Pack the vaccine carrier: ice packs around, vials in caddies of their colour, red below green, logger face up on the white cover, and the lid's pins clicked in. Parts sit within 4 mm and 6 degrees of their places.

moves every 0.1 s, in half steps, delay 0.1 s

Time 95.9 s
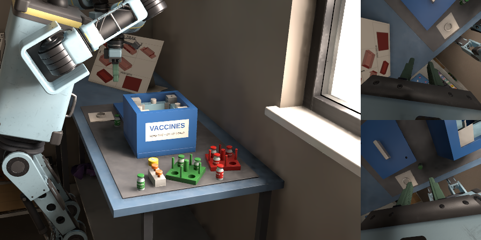C520 R439623686500600500511500401042e476539625 L414597759501600500439500421035e348569790

R501590503
R502598501e500546534
R500594500
R500578500
R500556500
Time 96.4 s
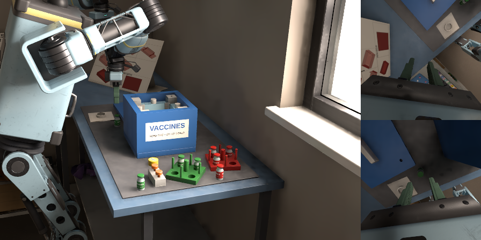C520 R439648686500600500511500401042e477551634 L414597759501600500439500421035e348569790

R500530500
hold
hold
hold
R501510503501502498500
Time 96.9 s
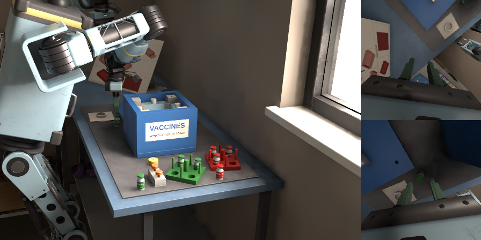C520 R439655686500600500511500401042e477556636 L414597759501600500439500421035e348569790

R503524503
R501534503
R500538500e504534508
R500534500e508540503
R500526500e507534498
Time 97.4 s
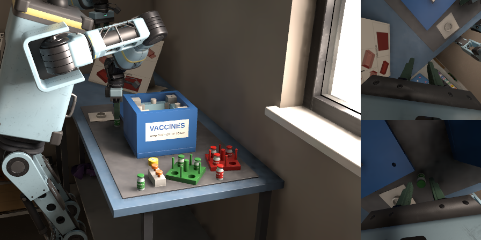C520 R439663687500600500510500401042e477561638 L414597759500600500439500421035e348569790

R500514500e503518499
Re500506500
hold
R500500500500500500475
hold
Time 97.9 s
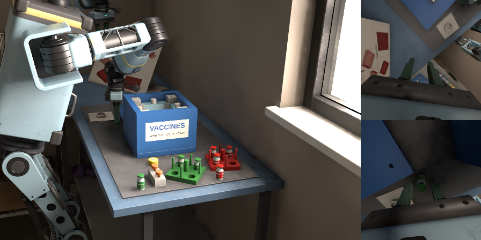C520 R439666687500600500510500400042e478566638 L414597759500600500439500421035e348569790

hold
hold
R500494500
R500470500500500500494
R500442500
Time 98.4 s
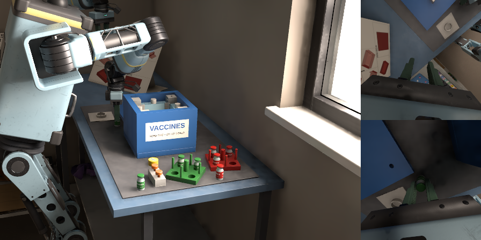C520 R440665687500600500510500400023e478565638 L414597759501600500439500421035e348569790

R500418500
R501400496
R503394491
R509394482498502499500e502432454
R518400468498506499500e504436442
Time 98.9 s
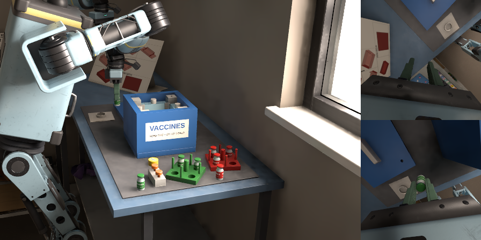C520 R440640685501600501510501400023e479552630 L414597759501600500439500421035e348569790

R526408456500508500500e509446427
R534424440499510502500e515458412
R542438426499512502500e515466399
R548456415500514500500
R552474410498514499500
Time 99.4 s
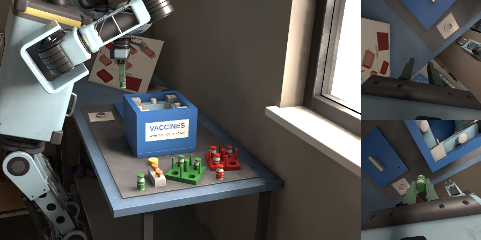C520 R449618670500600501500501400023e482537608 L414597759501600500439500421035e348569789

R555488407498514499500
R555494407498516499500e500506383
R553500406498516499500e493514385
R554502405498516499500e484520384
R555502407500516500500e476526383
